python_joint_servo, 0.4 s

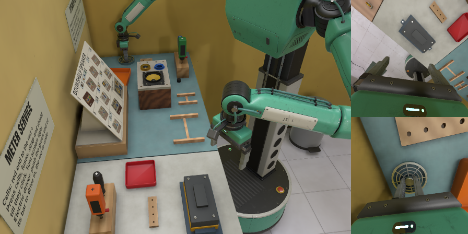R joints 11 79 -62 51 119 -45 -12, 282 -839 30, 0 0 -100, 53 85 0, 22. L joints 58 53 -61 108 73 -98 49, 549 290 292, 0 0 -100, 0 -100 0, 110. Torso joints 821. Base. Camera 1039 686 963, -45 -61 -65, -80 61 -1
right.servo_j([0.197, 1.385, -1.080, 0.891, 2.069, -0.792, -0.208])
right.gripper.move(0.022)
left.servo_j([1.012, 0.919, -1.058, 1.889, 1.274, -1.717, 0.863])
left.gripper.move(0.110)
torso.move(0.821)
base.move(0.000, 0.000, 0.000)

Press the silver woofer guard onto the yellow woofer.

right.servo_j([0.185, 1.444, -1.078, 0.961, 2.075, -0.791, -0.178])
right.gripper.move(0.000)
left.servo_j([1.011, 0.921, -1.058, 1.890, 1.274, -1.716, 0.862])
